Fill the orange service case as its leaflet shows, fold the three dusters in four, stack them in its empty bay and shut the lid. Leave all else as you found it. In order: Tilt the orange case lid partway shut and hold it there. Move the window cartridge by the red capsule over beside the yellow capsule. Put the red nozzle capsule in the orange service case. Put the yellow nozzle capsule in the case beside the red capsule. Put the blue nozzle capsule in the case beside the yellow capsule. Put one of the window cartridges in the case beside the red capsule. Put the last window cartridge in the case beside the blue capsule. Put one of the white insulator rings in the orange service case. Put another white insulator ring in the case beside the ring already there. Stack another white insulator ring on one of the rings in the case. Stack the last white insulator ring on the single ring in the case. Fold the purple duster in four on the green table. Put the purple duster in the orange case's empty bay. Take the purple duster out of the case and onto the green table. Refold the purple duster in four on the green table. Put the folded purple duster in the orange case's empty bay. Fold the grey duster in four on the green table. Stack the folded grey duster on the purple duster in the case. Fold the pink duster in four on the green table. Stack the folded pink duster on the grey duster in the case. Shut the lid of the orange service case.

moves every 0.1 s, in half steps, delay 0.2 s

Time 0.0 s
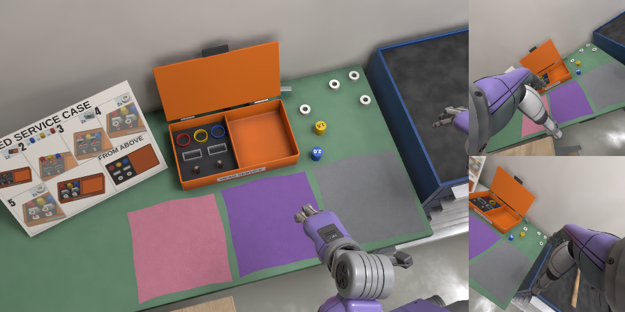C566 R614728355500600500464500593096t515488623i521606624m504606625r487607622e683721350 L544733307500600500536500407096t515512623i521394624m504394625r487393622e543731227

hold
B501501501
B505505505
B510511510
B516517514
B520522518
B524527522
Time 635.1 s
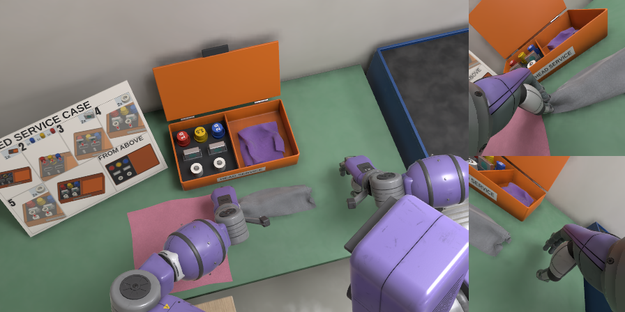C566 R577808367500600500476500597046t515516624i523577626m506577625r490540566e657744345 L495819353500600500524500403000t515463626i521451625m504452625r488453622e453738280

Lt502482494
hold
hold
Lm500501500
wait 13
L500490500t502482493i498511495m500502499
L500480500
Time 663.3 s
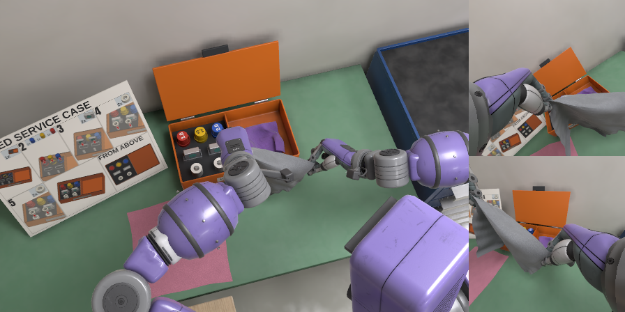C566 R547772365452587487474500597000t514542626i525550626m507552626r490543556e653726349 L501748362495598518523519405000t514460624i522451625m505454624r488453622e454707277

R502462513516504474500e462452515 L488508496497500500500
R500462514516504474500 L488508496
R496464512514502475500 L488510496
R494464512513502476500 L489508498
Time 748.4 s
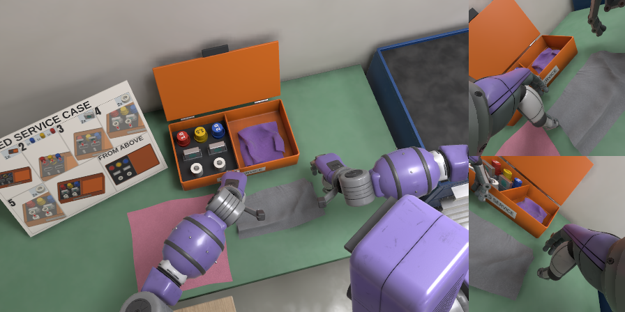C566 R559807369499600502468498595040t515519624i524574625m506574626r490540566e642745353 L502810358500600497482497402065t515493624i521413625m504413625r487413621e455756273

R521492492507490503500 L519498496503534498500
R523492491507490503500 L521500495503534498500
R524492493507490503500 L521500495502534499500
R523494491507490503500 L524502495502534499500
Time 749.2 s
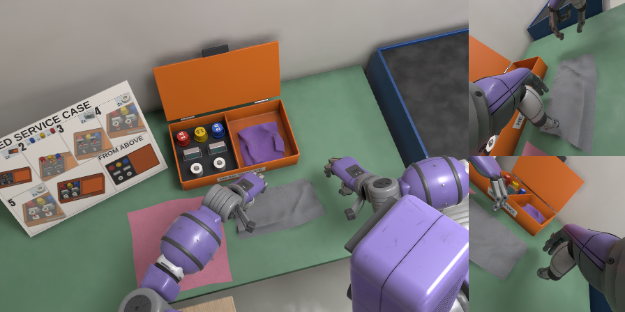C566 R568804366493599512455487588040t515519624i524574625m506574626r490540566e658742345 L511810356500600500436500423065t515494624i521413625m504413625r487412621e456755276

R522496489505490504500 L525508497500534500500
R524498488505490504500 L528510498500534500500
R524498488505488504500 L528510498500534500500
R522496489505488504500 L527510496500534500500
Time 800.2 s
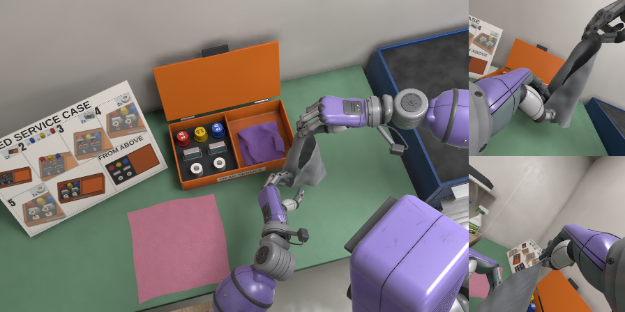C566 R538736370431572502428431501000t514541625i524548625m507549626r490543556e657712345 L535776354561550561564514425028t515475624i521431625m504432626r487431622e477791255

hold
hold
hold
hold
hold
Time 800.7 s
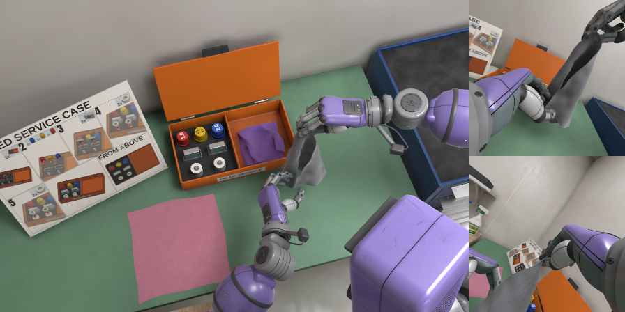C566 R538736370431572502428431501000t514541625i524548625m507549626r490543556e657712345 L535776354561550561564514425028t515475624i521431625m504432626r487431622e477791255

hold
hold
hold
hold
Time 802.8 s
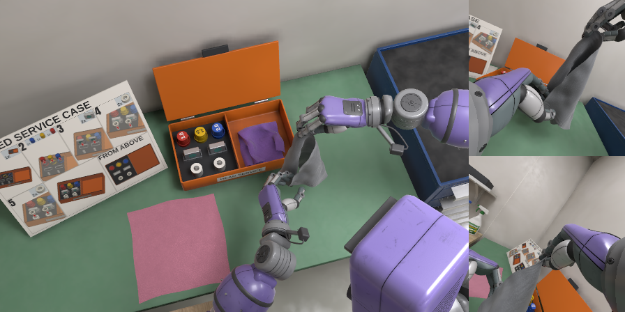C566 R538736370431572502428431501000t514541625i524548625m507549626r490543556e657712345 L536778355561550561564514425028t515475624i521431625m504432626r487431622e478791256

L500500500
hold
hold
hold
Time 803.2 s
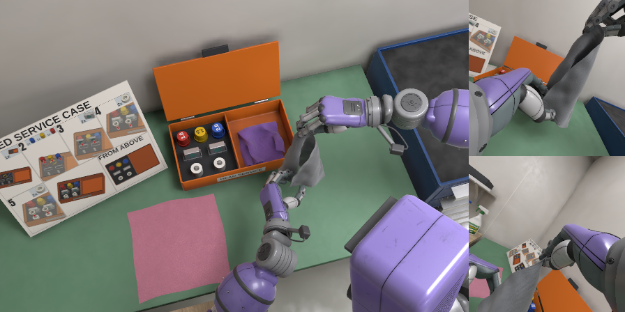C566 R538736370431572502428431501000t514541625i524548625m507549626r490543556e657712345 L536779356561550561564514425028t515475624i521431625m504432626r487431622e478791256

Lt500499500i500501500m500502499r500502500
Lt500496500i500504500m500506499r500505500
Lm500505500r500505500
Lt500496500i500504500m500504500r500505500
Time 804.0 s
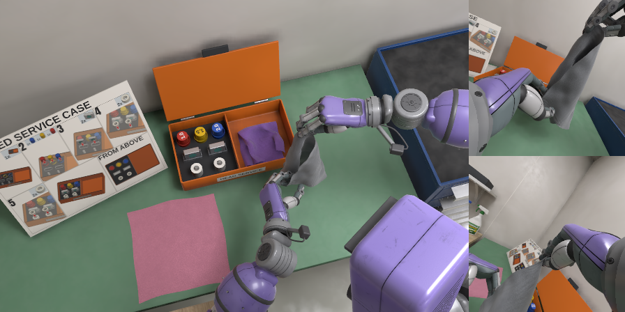C566 R538736370431572502428431501000t514541625i524548625m507549626r490543556e657712345 L536779356561550561564514425015t515469624i521438625m504440625r487440622e478791256

Lt499497500i500504500m500505500r500505500
Lt499496500i500504500m500505500r500505500
Li500505500m500505500r500505500
Lt500496500i500505500m500505500r500505500
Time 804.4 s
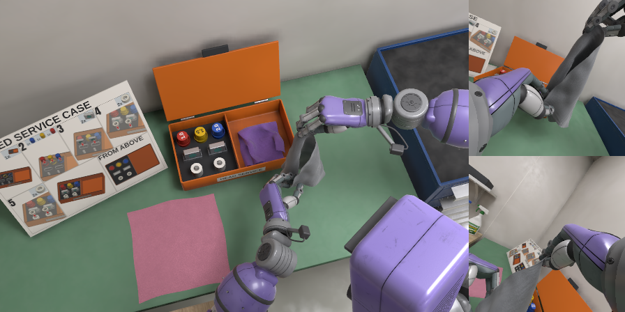C566 R538736370431572502428431501000t514541625i524548625m507549626r490543556e657712345 L536779356561550561564514425005t515465624i521443625m504446625r487446622e478791256

Lt500496500i500505500m500505500r500506500
Lt500496500i500505500m500505500
Lt500496500i500505499
Lt500495500i500506499
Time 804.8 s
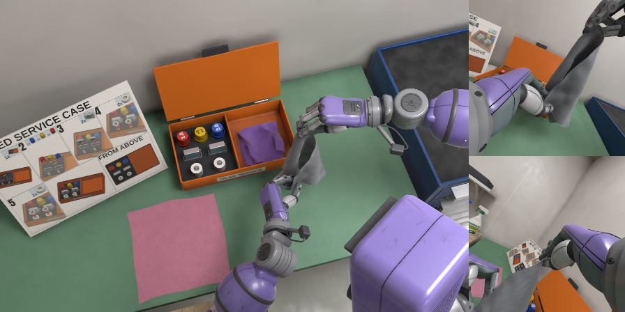C566 R538736370431572502428431501000t514541625i524548625m507549626r490543556e657712345 L536779356561550561564514425000t515462624i521448626m504451626r487452622e478791256

Lt500494500
Li500503499m501502499
Lt501489496i499506498m501504498
Lt502482493i499510496m501505497
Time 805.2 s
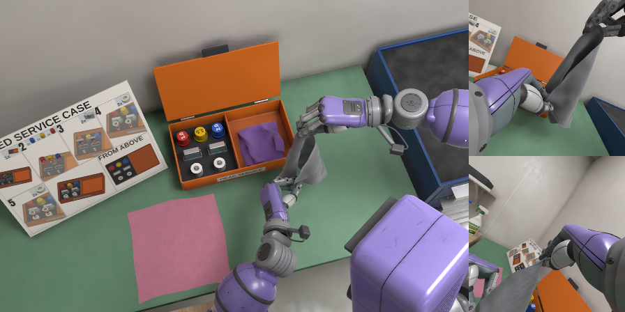C566 R538736370431572502428431501000t514541625i524548625m507549626r490543556e657712345 L536779356561550561564514425000t515462626i521450626m504452626r487453622e478791256

Lt502480492i499512496m501506497
hold
Lm500506497
hold
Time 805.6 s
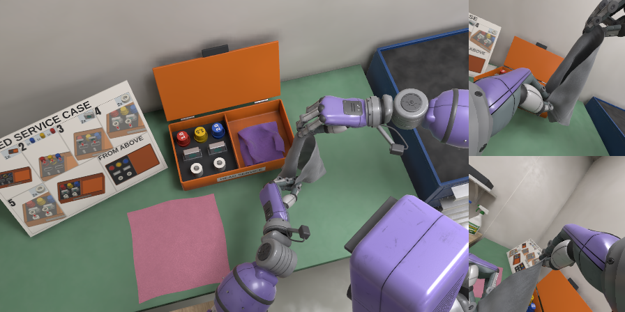C566 R538736370431572502428431501000t514541625i524548625m507549626r490543556e657712345 L536779356561550561564514425000t515460625i522451625m505452626r487453622e478791256

hold
hold
hold
hold
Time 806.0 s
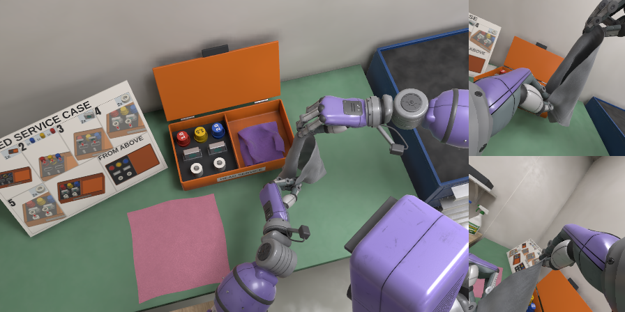C566 R538736370431572502428431501000t514541625i524548625m507549626r490543556e657712345 L536779356561550561564514425000t515460625i522452625m503453626r487453622e478791256

hold
hold
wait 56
R501500502499504498500 L492500499498502504500
R503500500497510495500 L484498499496502508500
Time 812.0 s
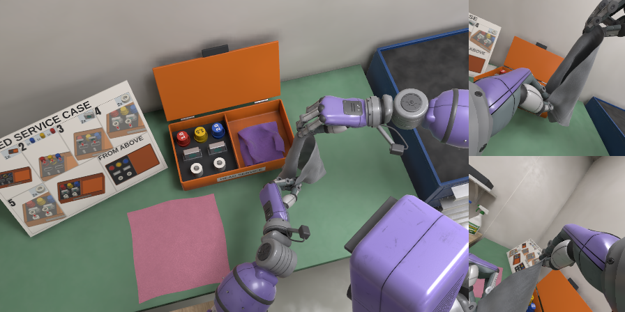C566 R538736370431572502428431501000t514541625i524548625m507549626r490543556e657712345 L536779356561550561564514425000t515460625i522452625m503453626r487453622e478791256

R500500500495512493500 L479498498494502509500
R500500500495514493500 L478498496494504509500
R501500502495516493500 L475498496494504512500
R503500500494518492500 L473496497494504512500
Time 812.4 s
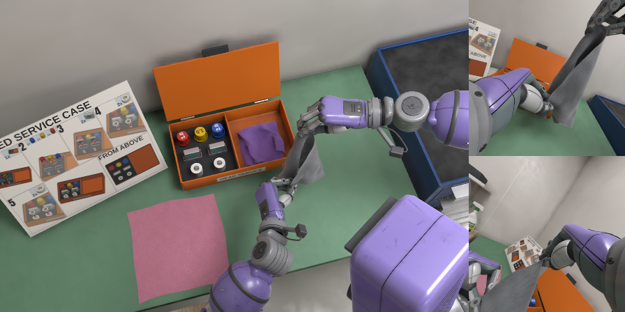C566 R538736370434575505426434510000t514541625i524548625m507549626r490543556e657707343 L532779355559556558562515423000t515460625i522452625m503453626r487453622e474788257

R503502500493518490500 L472496498492504513500
R502502503493520490500 L470494499492504513500
R502502503493522490500 L467494499492504516500
R502504503493522490500 L466492497492506516500
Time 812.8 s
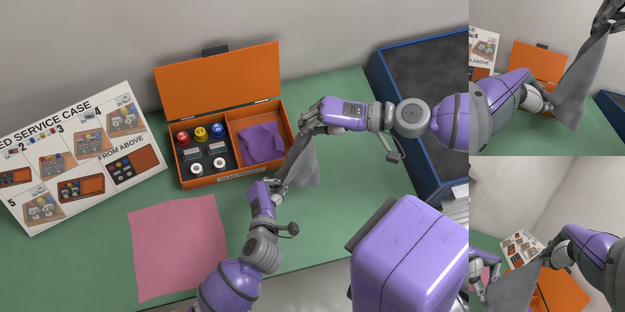C566 R539737371439579510424439523000t514541625i524548625m507549626r490543556e656698341 L526778355555564554558517420000t515460625i523451625m503453626r487453622e468782257

R501506502493522490500 L466490497492506516500e465456505
R502506503492524489500 L463490499490506517500
R502506503492526489500 L464490501490506517500
R502508503492526489500e468450483 L462486502490506517500
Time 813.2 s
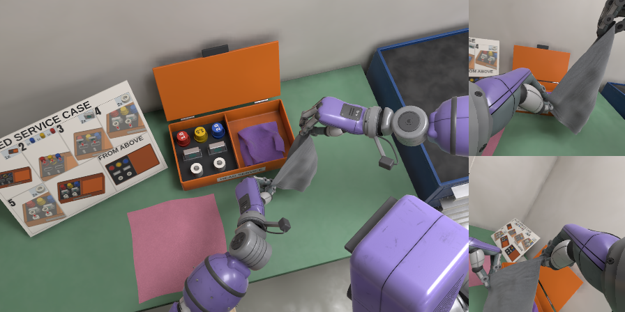C566 R540738372447583515425446539000t514541625i524549625m507548626r490543556e651687337 L519777354549574547553518417000t515460625i523451625m503453626r487453622e461774258

R502510503490526490500e468458486 L463484504490506517500
R502510503490526490500e466462487 L466482504488506518500
R502514503491528487500e465466488 L465482505489506520500
R503512505491526487500e466472490 L467482506491506519500
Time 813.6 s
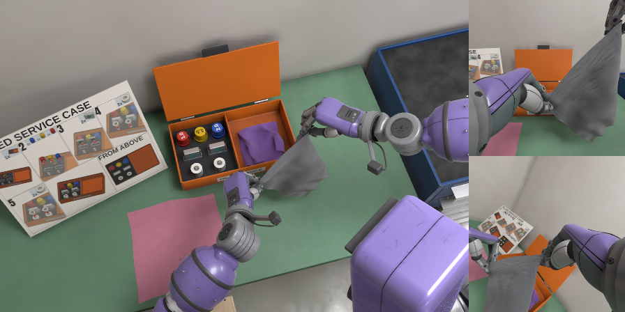C566 R541740373457588518431455556000t515541625i524549625m507548626r490543556e645678334 L511774354540583539546518413000t515460625i523451625m503453626r487453622e456765260

R502514503491526487500e467476494 L469480508491506519500
R502512503492526489500e466480497 L470478509488506518500
R502516503492526489500e465486503 L473480510488506518500
R502518506492526489500e467492506 L475480510490506517500
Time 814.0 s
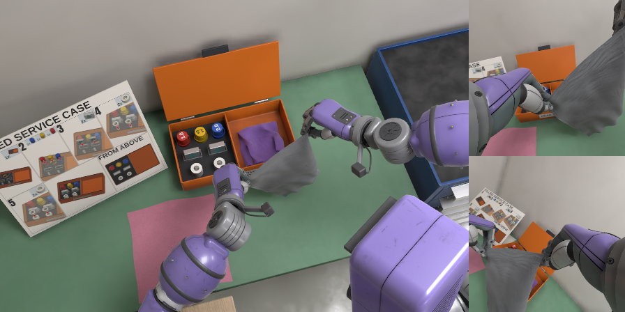C566 R542743373468593519440465572000t515542625i524549625m507548626r490543556e638673333 L504770356530590531540518410000t515460625i523451625m503453625r487453622e453759264

R502518506492526489500e468498510 L477476509491506519500
R502518503490524490500e470502514 L480478509490504517500
R502516503491524491500e474504516 L482478513492504516500
R502520503493522490500e474510518 L485480513492506516500
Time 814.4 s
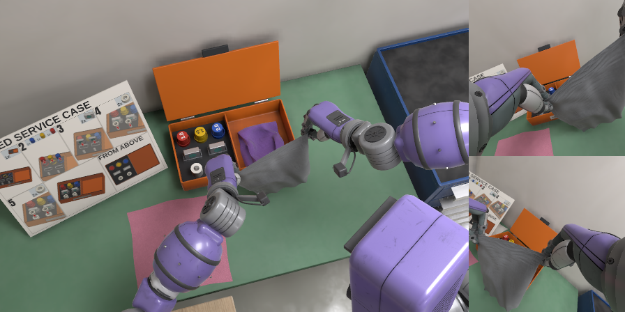C566 R543747374479596518452474584000t515542625i524550625m507548626r490543556e631672335 L498765357519595524534516407000t515460625i523451625m503453625r487453622e453754269

R501522504493522490500e475516523 L486482512492506516500
R501518504493520490500e477520523 L489480513493504515500
R502516506494520492500e479520522 L492482513492504513500
R503518505493518493500e482524523 L494484512492504513500
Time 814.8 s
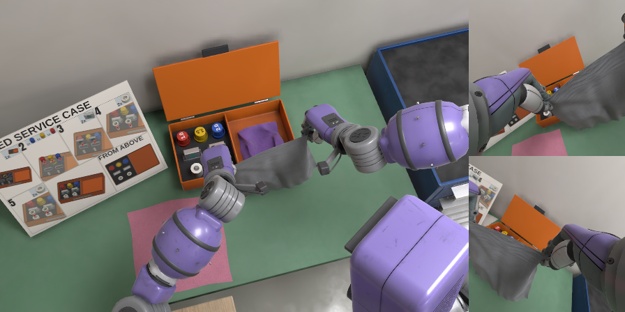C566 R543751375489598515464482592000t515542625i524550625m507547626r490543556e626675340 L495761360509598518529514405000t515460625i523451625m503453625r487453622e453750275

R502516503495516493500e481518518 L495482511494504512500
R501516502495516493500e479514515 L497484510495504511500
R501514502495514493500e482512513 L497488510494502509500
R501512502495512496500e486514512 L499490508496502508500
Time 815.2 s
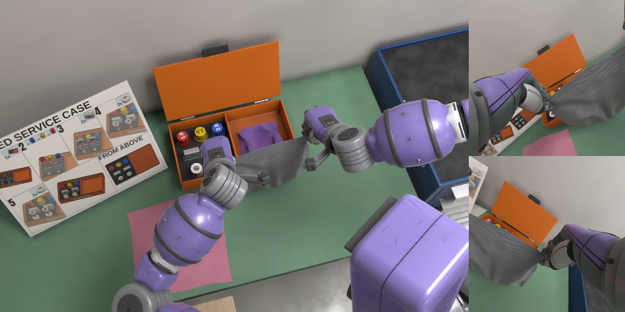C566 R544755376495599512476487596000t515542624i524550625m507547625r490543556e622679344 L494758362501599513525512404000t515460625i523451625m503453625r487453622e455746281

R501508502498506497500 L499494506
R501504502499502498500 L500496503500502503500
R500500500 L500500500
hold
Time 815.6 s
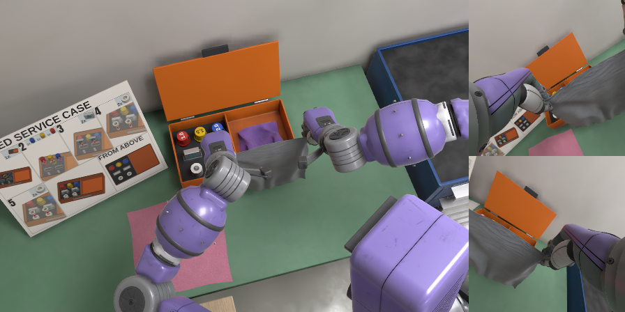C566 R545757376499599510480490598000t516542624i524550625m507547625r490543556e620681345 L493757363498599510524511403000t515460625i523451625m503453625r487453622e456745283

hold
hold
hold
hold
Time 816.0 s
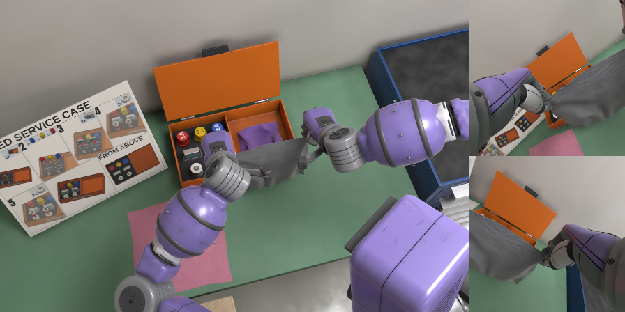C566 R544757376498599510481490598000t516542624i524550625m507547625r490543556e620681345 L493757363497599510523511403000t515460625i523451625m503453625r487453622e456745283

hold
hold
hold
hold
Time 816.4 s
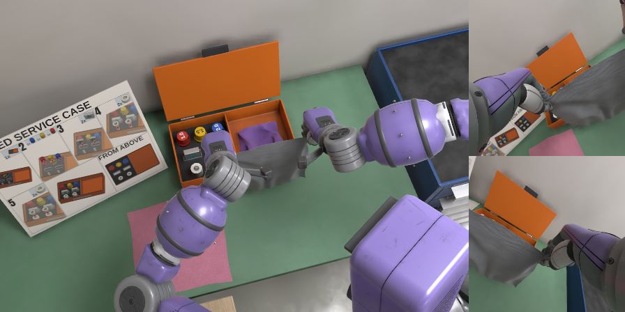C566 R544757376498599510480490598000t516542624i524550625m507547625r490543556e620681345 L493757363497599510523511403000t515460625i523451625m503453625r487453622e456745283

hold
hold
hold
hold
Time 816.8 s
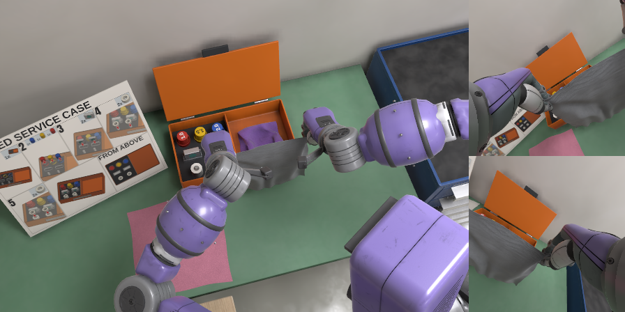C566 R544757376498599510480490598000t516542624i524550625m507547625r490543556e620681345 L493757363497599510523511403000t515460625i523451625m503453625r487453622e456745283

hold
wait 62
R501502502
R500506507 L497506507
R499510513497500500500e502520513 L494512512497500500500
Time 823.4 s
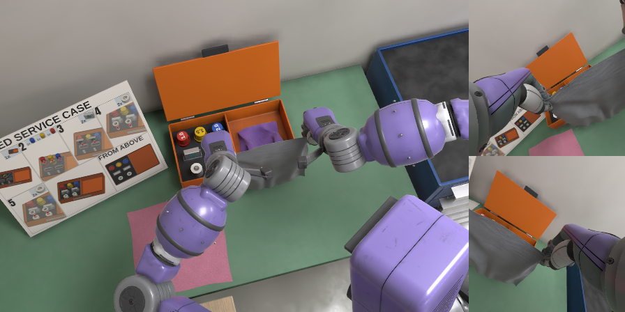C566 R544757376498599510480490598000t516542624i524550625m507547625r490543556e620681345 L493757363497599510523511403000t515460625i523451625m503453625r487453622e456745283

R496514515e503526518 L493514515
R497514517e503526518 L493514515497500500500
R499512516498500501500 L495514513
R499514516497502500500 L495514513497500500500
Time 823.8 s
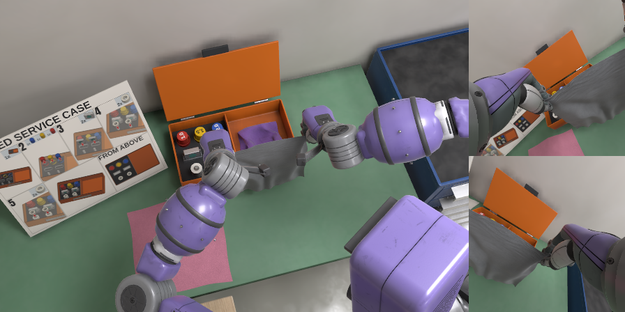C566 R544759378499600509480491598000t516542624i524550626m507547625r490543556e620685348 L492759366498600509523509403000t515460625i523451625m503453626r487453622e457745284

R498516514497502500500 L495514513
R498512514497500500500 L493510515
R501508509 L494506509
R501506502 L498504501
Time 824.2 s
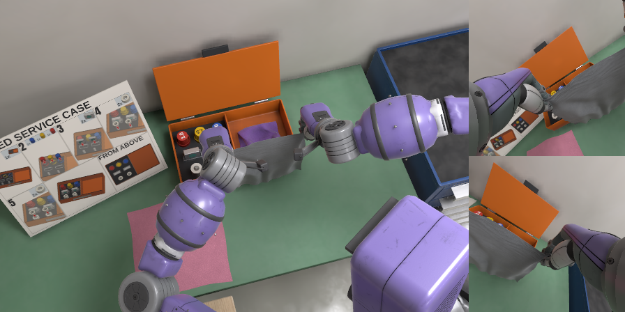C566 R543762381499600507481493598000t516542624i524550626m507547625r490543556e619688350 L492762369498600507523507403000t515460625i523451625m503453626r487453622e458746285

R504510492 L502510489499500498500
R506520484497500500500 L502520482497500500500
R507522478 L504522478497500500500
R507520475 L505520477497500500500
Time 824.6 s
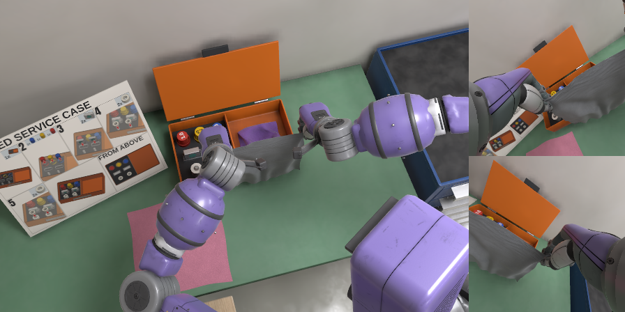C566 R544764381499600506481494598000t516542624i524550626m507547625r490543556e619689350 L492764368499600507523507403000t515460625i523451625m503453626r487453622e457747284

R508518473497500500500 L506516471497500500500
R509514471 L507514468
R508510470497500500500e499492496 L507512468497500500500
R508510470e500494497 L505510469
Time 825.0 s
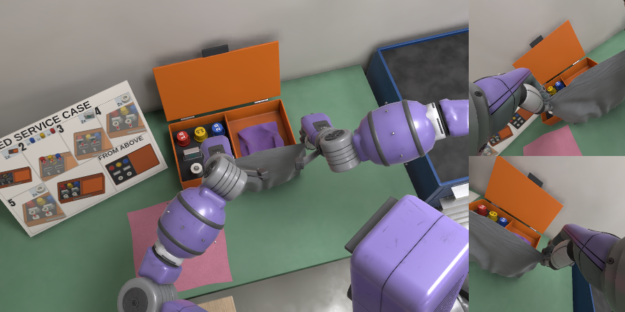C566 R545768376499600504481496598000t516542624i524550626m507547625r490543556e620690351 L493768363499600505523505403000t515460625i523451625m503453626r487453622e456749280

R508512470497500500500e499498498 L505512469497500500500
R509512471 L507512468
R509512471 L507512468497500500500
R508510470 L505510469
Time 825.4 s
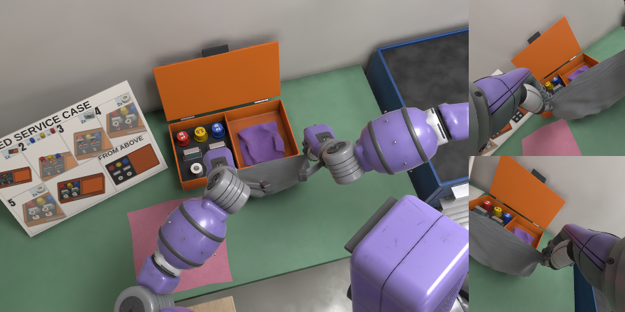C566 R547770369500600503481497598000t516542624i524550626m507547626r490543556e619689351 L494771357499600504523504403000t515460625i523451625m503453626r487453622e454751277

R508512470497500500500 L507512468496498498500
R508512470 L507514468
R509518471497500500500 L506518471
R509524471 L506524471
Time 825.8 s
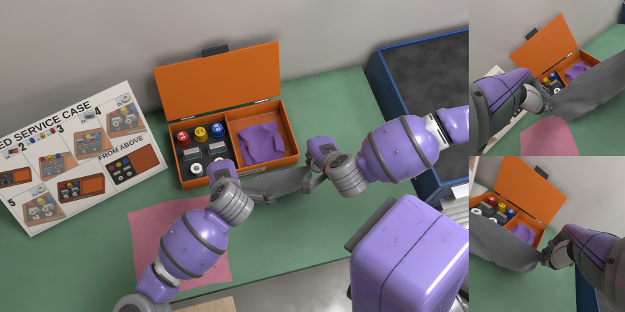C566 R548773363500600502481498598000t516542624i524550626m507547626r490543556e619690351 L496773350500600502524502403000t515460625i523451625m503453626r487453622e453752273

R508528470 L507526468497502500500
R508526470497500500500e482506503 L507526468
R508528473 L506526471
R508530473 L505528472
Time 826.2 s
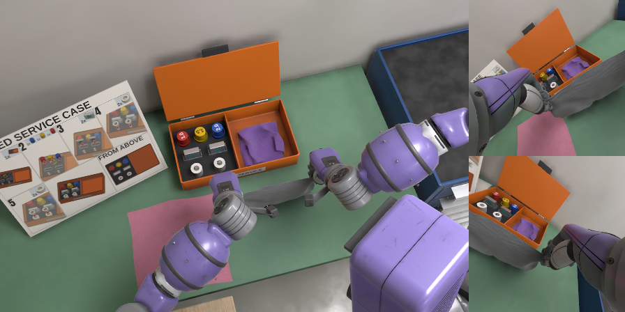C566 R550778356500600501481499598000t516542624i524550626m507547626r490543556e616691352 L498778343500600501524501403000t515460625i523451625m503453626r487453622e452753268

R507534475499498498500 L506534474497500500500
R507532478499496498500 L504532475
R507532478498496501500 L505532477
R507534478498496501500 L505534477e495504476
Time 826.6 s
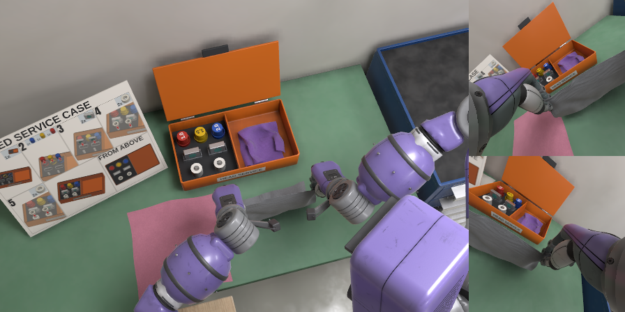C566 R551785351501600500479500598000t516542624i524550626m507547626r490543556e613695354 L499785338500600500524500403000t515460625i523451625m503453626r487453622e452755263

R505534479500496500500 L504534478
R506534481500494500500 L502534479
R504520488500496500500e487508502 L502520486
R504508495e492502499
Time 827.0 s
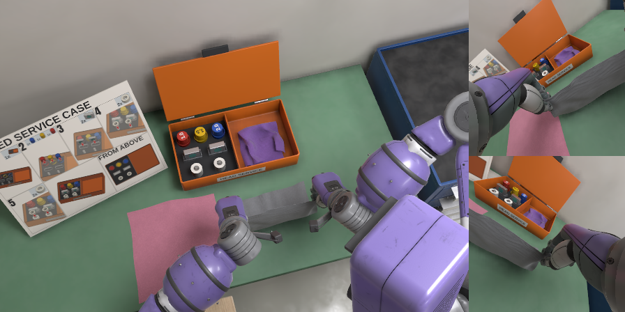C566 R552792346500600500476500597000t516542624i524550626m507547626r490543556e610700356 L500792334500600500524500403000t515460625i523451625m503453626r487453622e451757258

hold
hold
hold
hold
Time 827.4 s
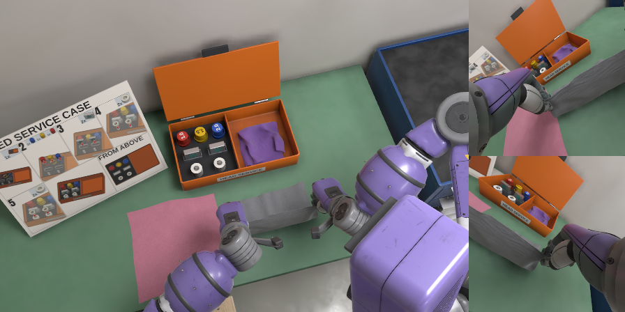C566 R552793346500600500476500597000t516542624i524550626m507547626r490543556e609700356 L500793333500600500524500403000t515460625i523451625m503453626r487453622e451757258

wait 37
R500502503 L498502501
R496510512e510520507 L495510511500498500500
R495520523497498500500e521536512 L492520520497498500500
R492524530e521536512 L491524526497498500500
R492524530497498500500e520536511 L491524526497498500500
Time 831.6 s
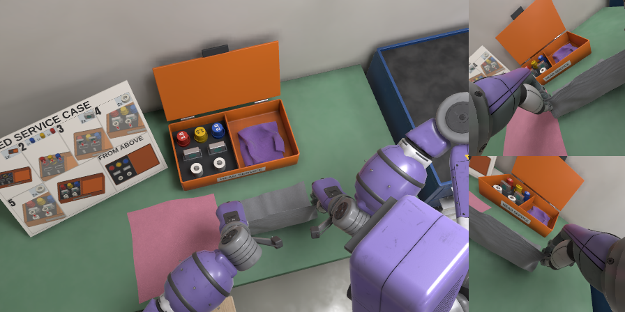C566 R552795348500600499475501597000t516542624i524550626m507547626r490543556e611704357 L500795335500600499524499403000t515460625i523451625m503453626r487453622e452758259

R491524529497498500500e521540509 L492524523497498500500
R492526527497498500500e519534509 L492526523
R494524529497500500500 L492526527497500500500
R494526529497500500500 L494528526496500498500
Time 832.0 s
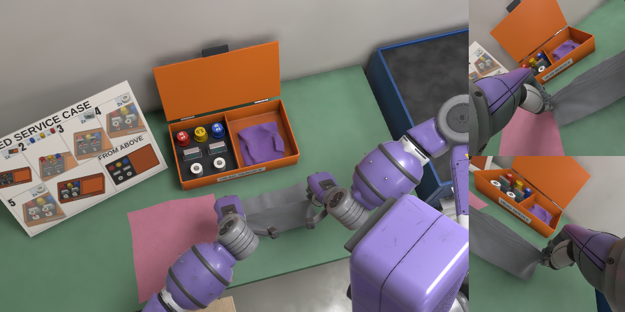C566 R550800354501600497474503596000t516542624i524550626m507548626r490543556e614711359 L498800340501600497526497403000t515460625i523451625m503453626r487453622e454760261

R494524529497500500500e511526505 L491522526497500500500
R495528528497500500500e516538506 L493526525497500500500
R495528528497500500500e511534505 L493526525497500500500
R494528529497500500500 L493528522497500500500
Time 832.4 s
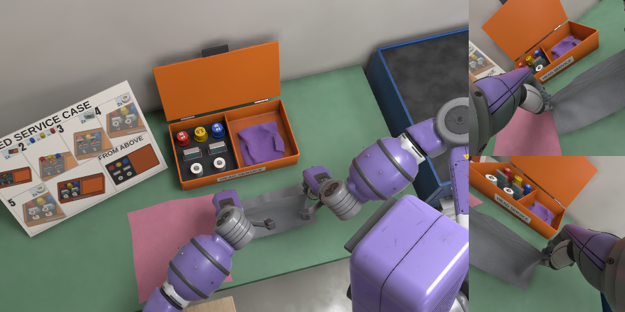C566 R549804358502600495474506596000t516542624i524550626m507548626r490543556e615717360 L497805345501600495525495403000t515460625i523451625m503453626r487453622e455763265

R494528526496500501500 L493528522497500500500
R493526525497500500500 L493528522497500500500
R495528523497500500500 L493528522496500498500
R496530525496500498500 L493530522496500498500
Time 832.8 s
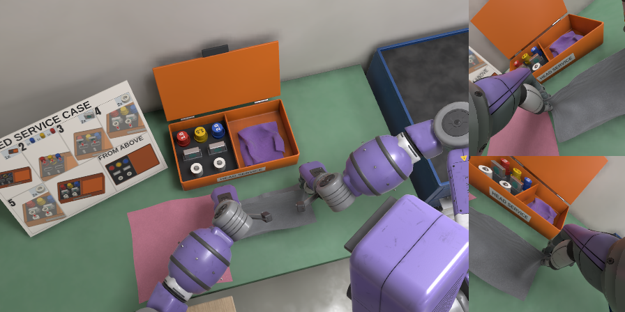C566 R547810364502600492474508596000t516542624i524550626m507548626r490543556e615721361 L496810350502600492525492404000t515460625i523451625m503453626r487453622e458765268

R496532525494500499500 L493530522496500498500
R496530522494500499500 L494528519497500500500
R498518514 L497516510497500500500
R499508506
